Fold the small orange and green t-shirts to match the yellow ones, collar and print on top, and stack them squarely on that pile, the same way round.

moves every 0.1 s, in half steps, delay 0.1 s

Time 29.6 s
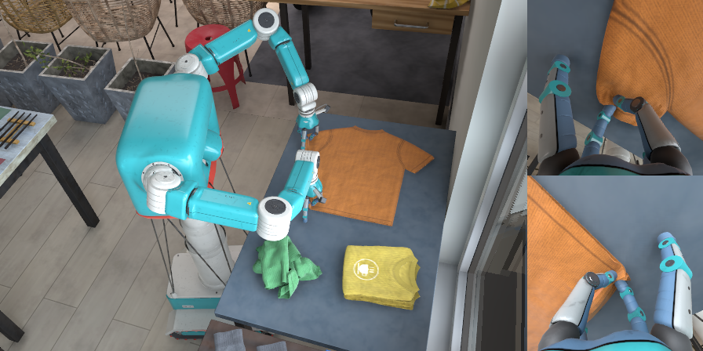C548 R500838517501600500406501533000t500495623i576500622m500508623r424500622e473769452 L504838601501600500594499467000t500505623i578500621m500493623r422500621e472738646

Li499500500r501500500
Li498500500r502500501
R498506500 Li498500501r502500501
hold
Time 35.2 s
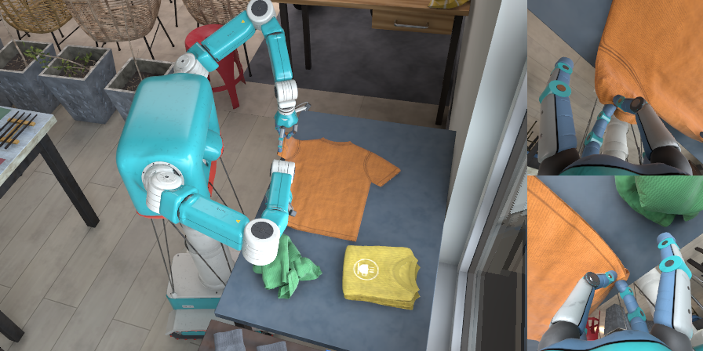C548 R471828503481598507408480532000t500495623i575500622m500508624r425500622e465765430 L485817583492600502594508467000t500505623i575500622m500493623r424500622e470724640

R511488495506500519500 L553470483503500506500
R513490494506500519500 L553476481503500504500
R513494496508500517500 L551484478501500504500
R511498495506500517500 L551496480501500504500
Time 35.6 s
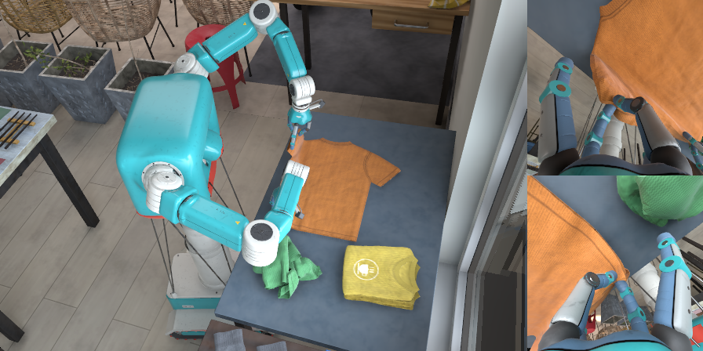C548 R474826502468594511411466531000t500495623i575500622m500508624r425500622e464765430 L496811579488599504594513467000t500505623i575500622m500493623r424500622e473724635

R511500495506500515500 L553506481501500504500
R513502496506500515500 L553514481503500504500
R513504496506500517500 L553522481503500504500
R513506496506500517500 L551528480501500504500
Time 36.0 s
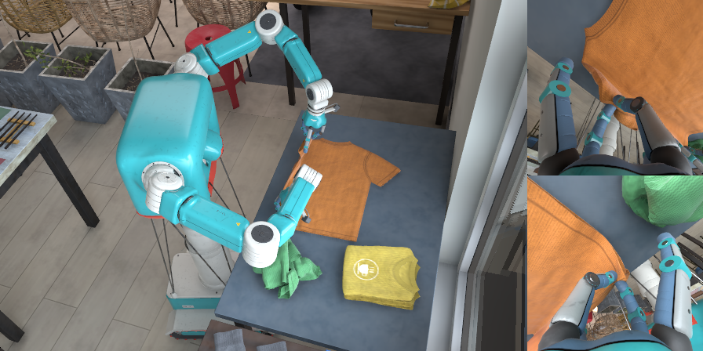C548 R476827501457589515416454529000t500495623i575500622m500508624r425500622e464768431 L507813575483598506593518468000t500505623i575500622m500493623r424500622e477730627

R511506495506500515500 L547530482501500504500
R509506495506500515500 L543532483501500504500
R506508497504500515500 L538534485501500504500
R506510499504500513500 L532538488501500504500
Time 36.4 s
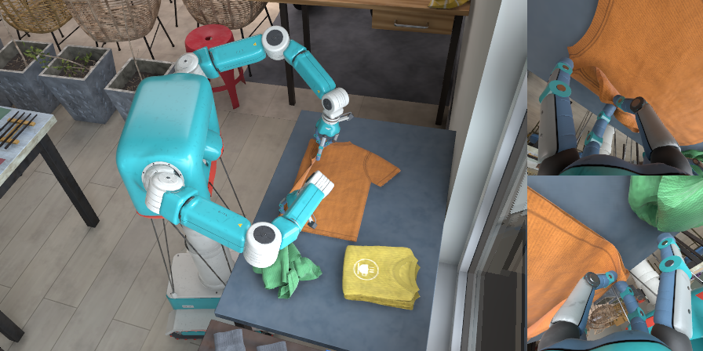C548 R479829500446582519422443527000t500495623i575500622m500508624r425500622e465771433 L517821572479598507592522468000t500505623i575500622m500493623r424500622e481740617

R506510499504500513500 L528538490501500504500
R502508498503500510500 L521536493
R502508498503500508500 L515530494502500502500
R500506500503500506500 L510524497
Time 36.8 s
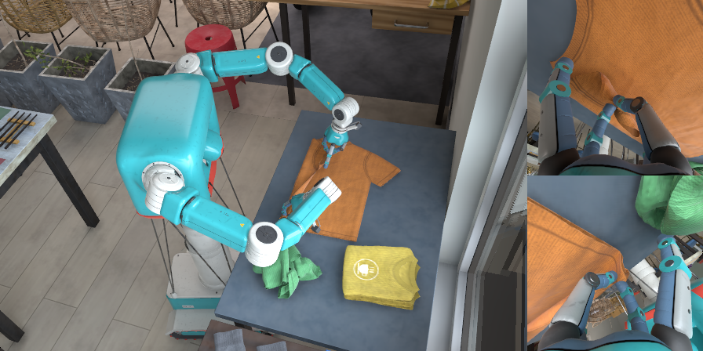C548 R480831500439577521428436525000t500495623i575500622m500508624r425500622e465775435 L523829570476597508591525468000t500505623i575500622m500493623r424500622e483750609

R500504500501500504500 L506516497
L502508498
hold
hold
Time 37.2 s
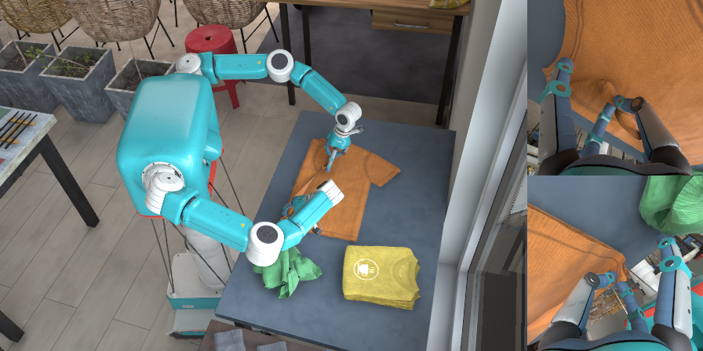C548 R480832500437575522430433525000t500495623i575500622m500508624r425500622e465776436 L525833569476597508591526468000t500505623i575500622m500492623r424500622e483755605

hold
R500496498t500527477i502500499m500462462r498500499 L502496498500502500500t500472476i502500499m500537463r498500499
R502494498t500511490i510500495m500478482r491500495 L504498497t500488489i510500495m500521483r490500495
R502494498t500491499i512500494m500503497r486500492 L503500496t500508498i517500490m500496497r483500490
R502494500t500483501i514500491m500513500r484500490 L502498498t500516500i515500490m500486500r485500490
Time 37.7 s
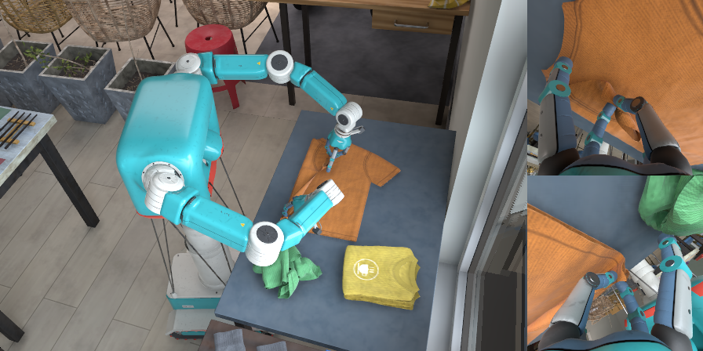C548 R480832499437575522430433525000t500495623i578500621m500508623r422500621e466776436 L525833569476597508591526467000t500506623i578500621m500493623r422500621e483756604

R500496500t500482502i510500493m500516501r486500491 Lt500517501i512500491m500483501r488500491
L498498500t500512501
Rt500497500i505500496m500506501 Lt500503500m500494501r494500495
Li502500498m500499501r497500497
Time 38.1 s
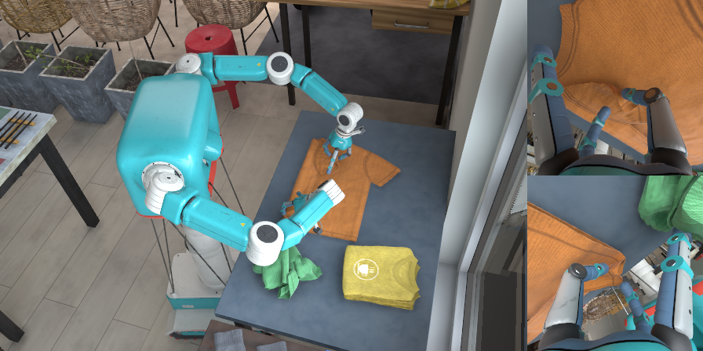C548 R481832499437575522430433525030t500477623i591500613m500521623r405500609e466776437 L526833569476597508591526467030t500522623i595500610m500479622r406500611e483756603

Ri503500497r498500498 Lr499500499
Rt500501500i503500497m500499500
Ri503500497 Lr498500498
Ri502500498
R500496500 L500496500
R508496497498500498500 L508494497499500496500
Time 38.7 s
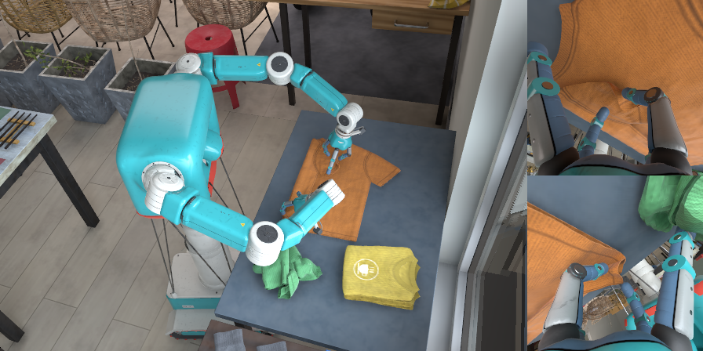C548 R481832499437575522430433525030t500478623i592500612m500522623r405500610e466776437 L526833569476597509591526467030t500522623i596500608m500478623r405500610e483756603

R521494493497500494500i504500496 L519494492497500492500
R532490490496498485500e508478503 L528488490496498485500
R538484487495498479500e508470499 L530484488494498481500
R538478487491500475500 L525478493494500483500
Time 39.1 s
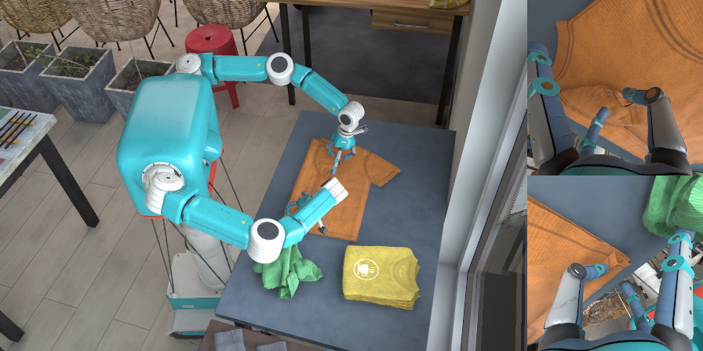C548 R486831498443580520425439526030t500478623i592500613m500522623r405500610e467774437 L531832567483598506593518468030t500522623i596500608m500478623r405500610e483756602

R534476488490500472500 L517474494495500489500
R530470490490500470500 L513468496497500492500
R528466490490500470500 L508464497497500492500
R523462491490500470500 L506460497497500492500
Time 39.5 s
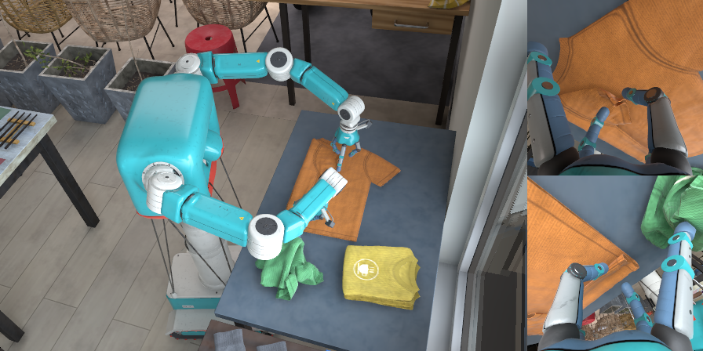C548 R494826495460591514414458530030t500478623i592500612m500522623r405500610e467767435 L535826566491600503594509467030t500522623i596500608m500478623r405500610e483752603

R521456493490500470500 L504456499497500492500
R517452494490500470500 L502450498497500494500
R511450495490500470500 L502448498497500494500
R506458497493500477500 L500456500499500494500e495464509
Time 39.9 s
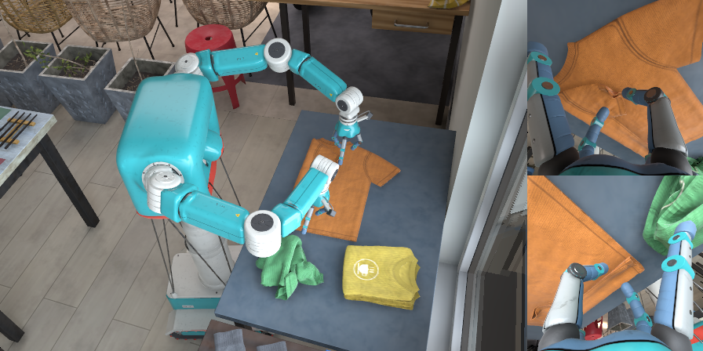C548 R499817493481598506407480532030t500478623i592500612m500522623r405500610e467759433 L536817565497600501594503467030t500522623i596500608m500478623r405500610e482745607

R502470498496500485500 L498468500499500496500
R500484500497500492500 L498482500
R498492500
R498496500
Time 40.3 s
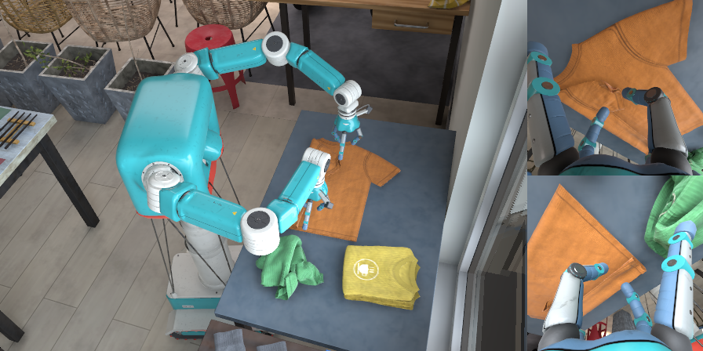C548 R501812493492600503406491533030t500478623i592500612m500522623r405500610e466754431 L536812565500600500594500467030t500522623i596500608m500478623r405500610e482740608

hold
hold
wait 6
L492500503
L483504508
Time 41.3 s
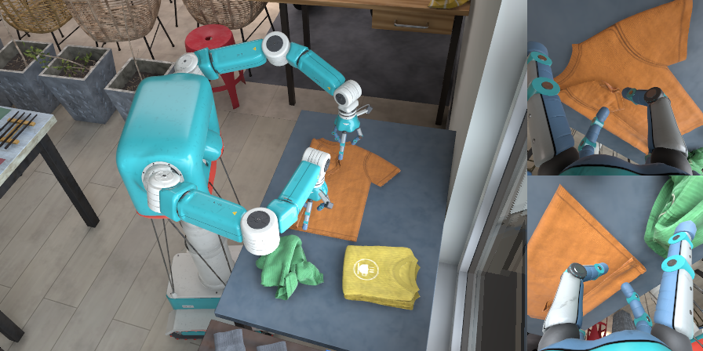C548 R500812493491600503406491533030t500478623i592500612m500522623r405500610e466754431 L536812565500600500594500467030t500522623i596500608m500478623r405500610e482740608

L476508513
L470512514
L465518518
L461524519
